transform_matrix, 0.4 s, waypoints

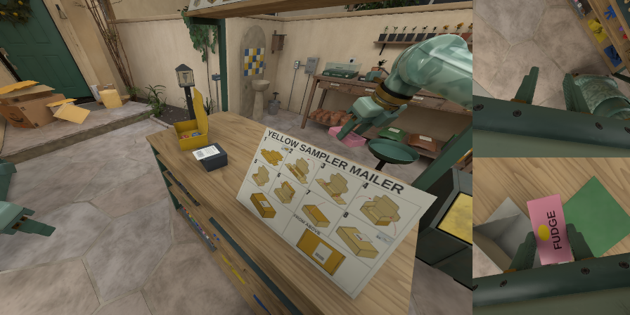R 596 -341 283, 35 9 -93, 23 -97 0, 47. L 370 475 150, 23 -2 -97, -14 -99 -1, 39. Base. Head 0 37. Camera 174 0 515, 80 0 -60, 0 -100 0
right matrix: 0.909 0.225 0.352 0.596 0.208 -0.974 0.085 -0.341 0.362 -0.004 -0.932 0.283; gripper: 0.047
left matrix: 0.962 -0.138 0.235 0.370 -0.136 -0.990 -0.023 0.475 0.235 -0.010 -0.972 0.150; gripper: 0.039
base: 0.000 0.000 0.000
head: 0.001 0.648

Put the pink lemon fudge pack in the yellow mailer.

right matrix: 0.952 0.067 0.300 0.587 0.063 -0.998 0.022 -0.300 0.301 -0.003 -0.954 0.333; gripper: 0.043
left matrix: 0.963 -0.138 0.233 0.370 -0.136 -0.990 -0.023 0.475 0.234 -0.010 -0.972 0.150
